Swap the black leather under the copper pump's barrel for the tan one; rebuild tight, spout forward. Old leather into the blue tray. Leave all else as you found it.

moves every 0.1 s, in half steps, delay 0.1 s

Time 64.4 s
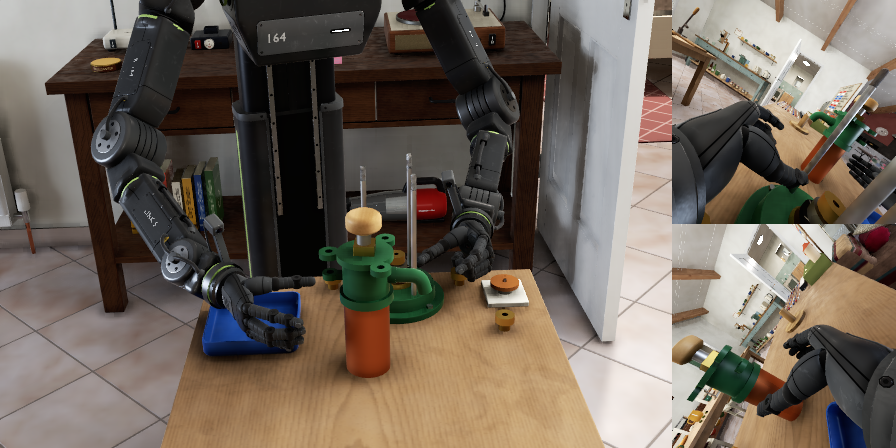C525 R484639484599497485485512402074t512492604i516586605m503572603r490576602l477580590e412616576 L533642513425516436439520577045t512500604i513421605m505464562r492467556l482468550e567623629

Rt500497499i496503499m502465461r502457457l506450474
Ri498503499m502483469r501478461l503466460
Rm501495485r501494478
Rm500499495l500500486
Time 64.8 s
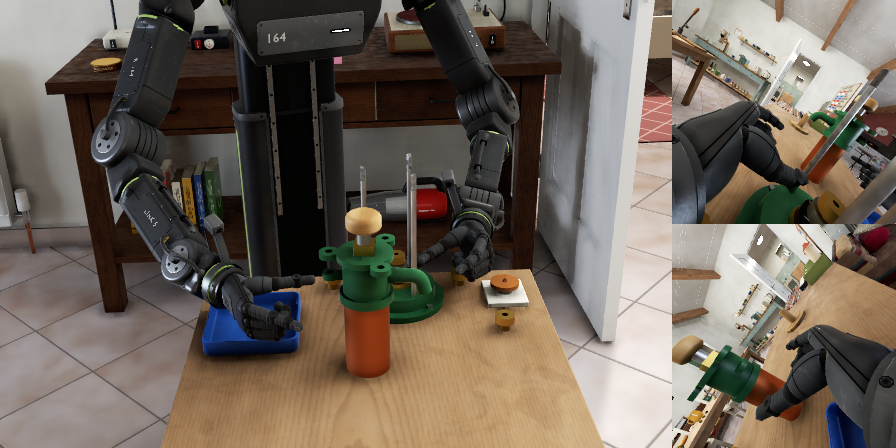C525 R484639484599497485485512402060t513490603i513588604m505537565r491534561l482531560e412616576 L533642513425516436439520577045t512500604i513421605m505464562r492467556l482468550e567623629

Rr501500498l500502496
Rr500500498l500501497
Rr500500497l501501497 L485500491
L461502472
L440504468
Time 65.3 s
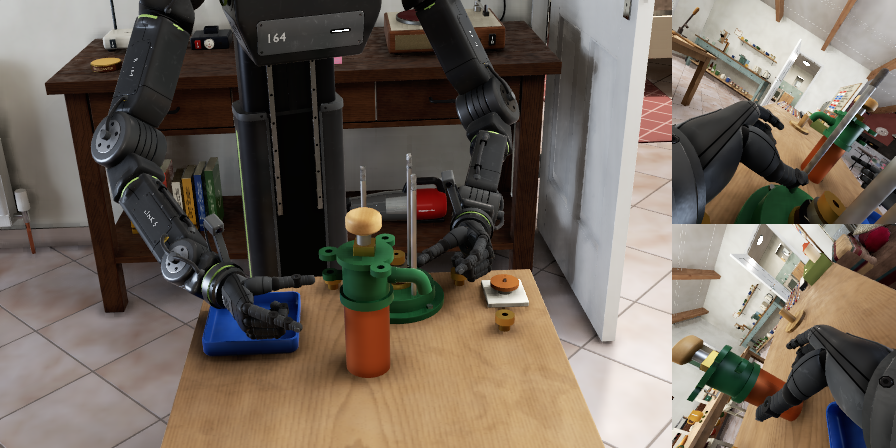C525 R485639484599497485485512402061t512489603i513589604m505537563r492534557l482533551e412616576 L533642513425516436439520577045t512500604i513421605m505464562r492467556l482468550e567623628

L432506484
L451502512
L484494538
L517490555
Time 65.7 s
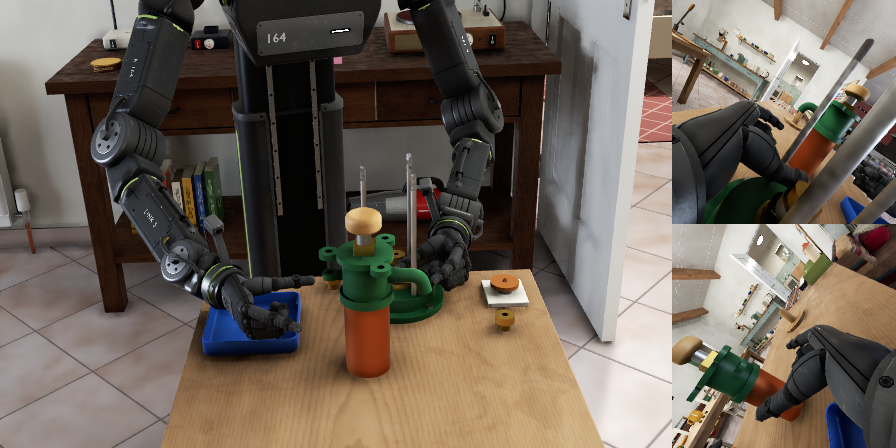C525 R485639484599497485486512402061t512489603i513589604m505537563r492534556l482533550e412616576 L523643510425516436439520577039t511494605i513421605m505464562r492467556l482468550e559626627

L539490563t503510499
L548490546t504514499
L548494503t504516498
L526500465t504516498
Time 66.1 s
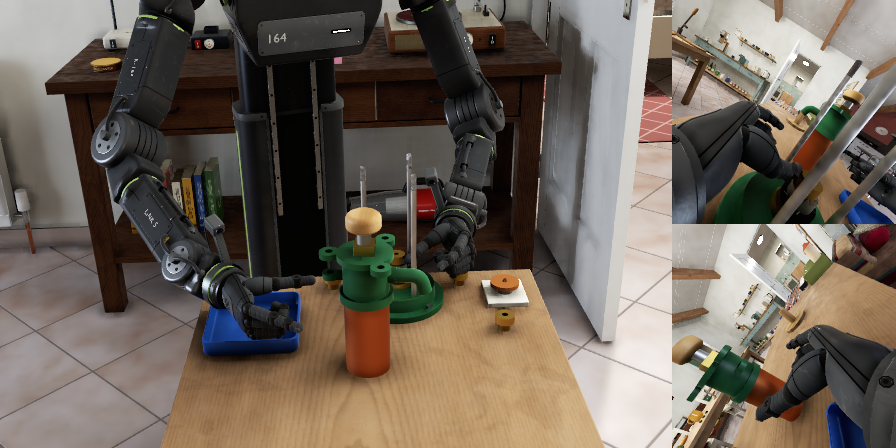C525 R485639484599497485486512402061t512489603i513589604m505537563r492534556l482533550e412616577 L528642517425516436439520577036t511491605i513421605m505464562r492467556l482468550e563627634

L488506439t502508499
L452508448t499498500
L434506477t498495501
L450502511t498495501
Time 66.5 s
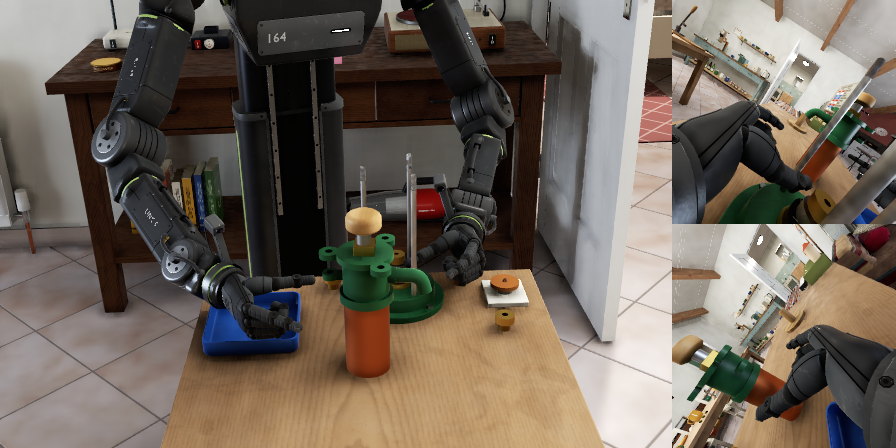C525 R485639484599497485485512402061t512489603i513589604m505537563r492534556l482533550e412616576 L528643510425516436439520577050t514505604i513421605m505464562r492467556l482468550e563624625

L485494539
L517490555
L539490563t503510499
L547490545t504514498
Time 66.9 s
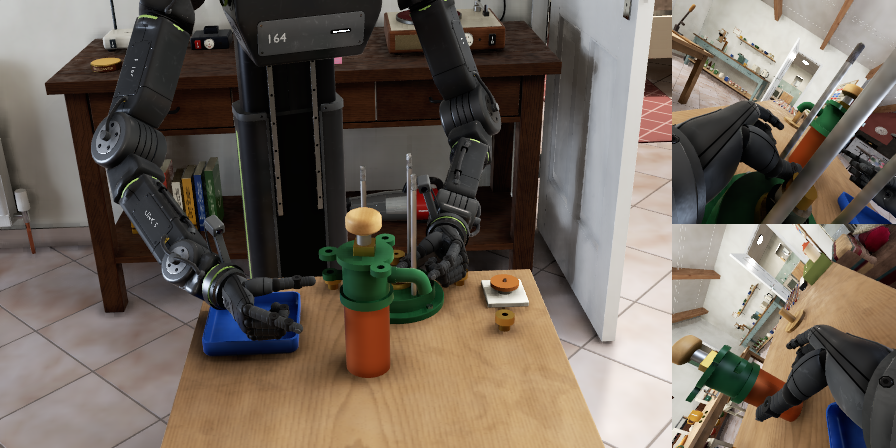C525 R485639484599497485486512402061t512489603i513589604m505537563r492534556l482533550e412616577 L525643513425516436439520577035t510490605i513421605m505464562r492467556l482468550e561627632

L548494503t504516498
L526498465t504516498
L489504440t502509499
L454508450t499499500
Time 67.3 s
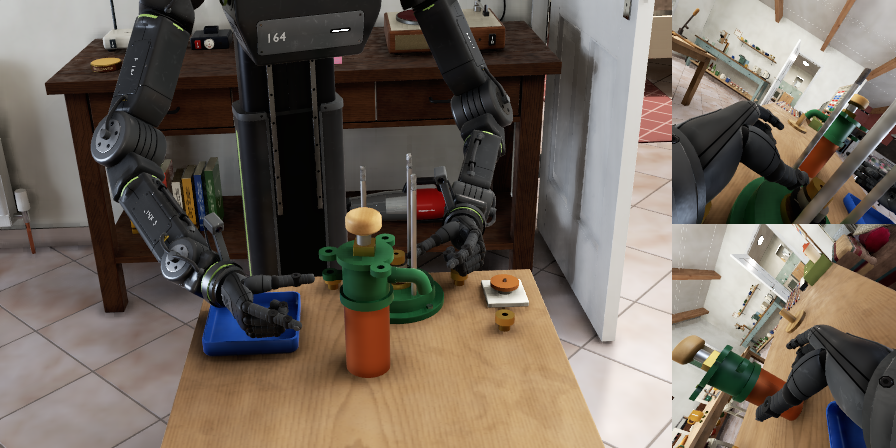C525 R484639485599497485485512402061t512489603i513589604m505537563r492534556l482533550e412616577 L531642515425516436439521577048t514503604i513421605m505464562r492467556l482468550e566624631

L434508477t498495501
L450502511
L484494538t499497501
L517490555t501502500
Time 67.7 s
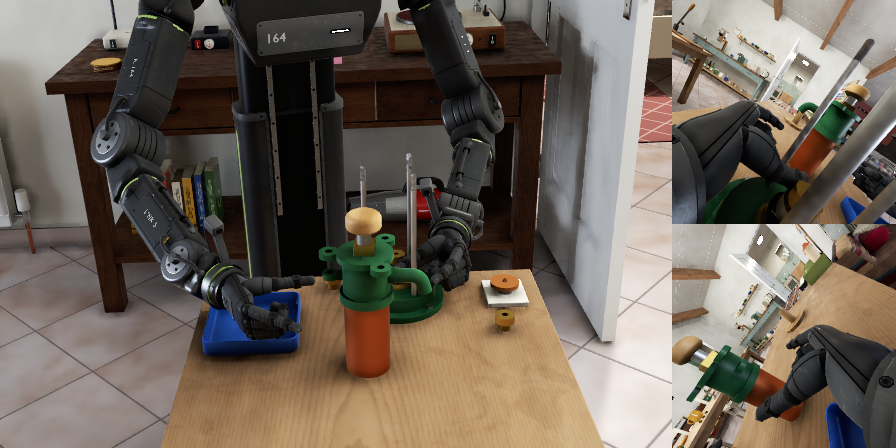C525 R485639484599497485486512402061t512489603i513589604m505537563r492534556l482533550e412616577 L523643510425516436439520577040t511494605i513421605m505464562r492467556l482468550e559626626

L539490563t503509499
L548490546t504513498
L549494505t504515498
L526498465t504516498
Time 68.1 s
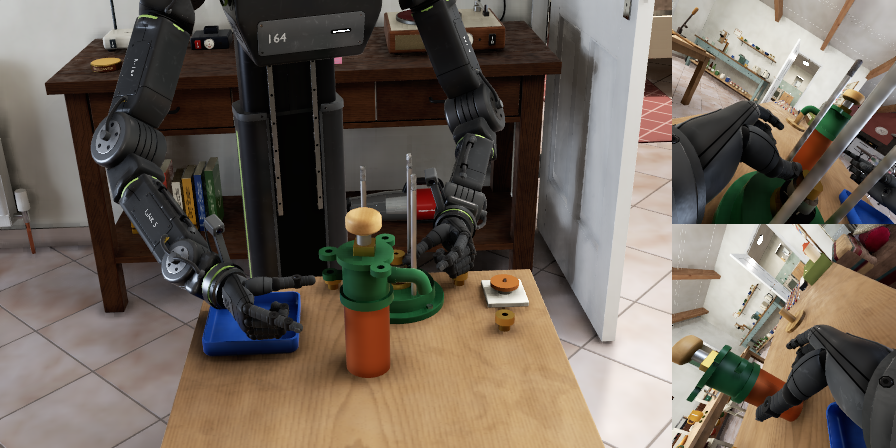C525 R485639484599497485486512402061t512489603i513589604m505537563r492534556l482533550e412616577 L528642517425516436439520577036t511491605i513421605m505464562r492467556l482468550e563627634

L488504439t502508499
L452508448t499499500
L434508477t498495501
L450502511
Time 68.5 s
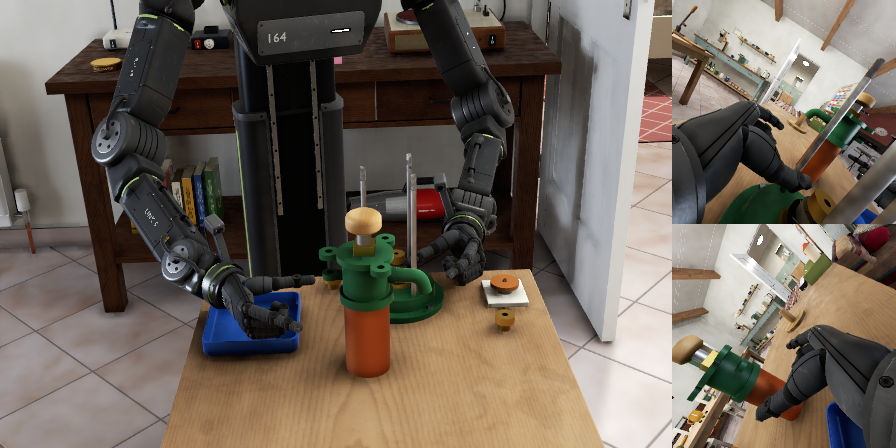C525 R485639484599497485485512402061t512489603i513589604m505537563r492534556l482533550e412616576 L528643510425516436439520577050t514505603i513421605m505464562r492467556l482468550e563623625

L485494539
L517490555
L539490563t503510499
L548490546t504514499
